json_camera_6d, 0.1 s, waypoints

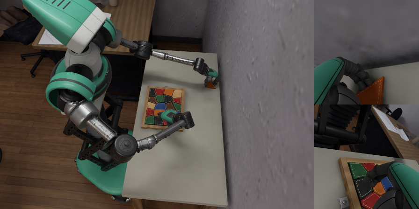R 42 111 1322, -7 52 85, -67 -66 34, 69, tips 16 4 124, 24 89 125, 7 89 126, -10 41 63, -22 40 58. L 341 -129 1586, 0 62 79, -92 31 -24, 38, tips 15 -19 125, 23 -71 126, 7 -72 125, -10 -40 64, -21 -39 57. Base. Camera 1196, 0 -61 -79
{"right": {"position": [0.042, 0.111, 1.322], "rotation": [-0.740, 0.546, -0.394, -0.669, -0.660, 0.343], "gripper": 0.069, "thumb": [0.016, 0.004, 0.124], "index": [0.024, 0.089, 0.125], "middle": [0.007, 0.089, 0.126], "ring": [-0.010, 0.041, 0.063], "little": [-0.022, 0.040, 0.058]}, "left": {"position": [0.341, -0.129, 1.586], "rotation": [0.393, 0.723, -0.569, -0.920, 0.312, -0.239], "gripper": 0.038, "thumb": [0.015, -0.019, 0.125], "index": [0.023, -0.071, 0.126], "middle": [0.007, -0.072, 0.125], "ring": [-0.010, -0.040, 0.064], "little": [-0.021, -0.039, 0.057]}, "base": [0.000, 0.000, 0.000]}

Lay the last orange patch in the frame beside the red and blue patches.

{"right": {"position": [0.031, 0.163, 1.283], "rotation": [-0.737, 0.542, -0.402, -0.668, -0.676, 0.313], "gripper": 0.069, "thumb": [0.015, 0.004, 0.124], "index": [0.024, 0.089, 0.125], "middle": [0.007, 0.089, 0.125], "ring": [-0.010, 0.041, 0.065], "little": [-0.021, 0.040, 0.058]}, "left": {"position": [0.340, -0.133, 1.578], "rotation": [0.401, 0.720, -0.566, -0.916, 0.319, -0.242], "gripper": 0.023, "thumb": [0.016, -0.027, 0.123], "index": [0.023, -0.067, 0.125], "middle": [0.007, -0.068, 0.124], "ring": [-0.010, -0.040, 0.061], "little": [-0.020, -0.039, 0.054]}, "base": [0.000, 0.000, 0.000]}
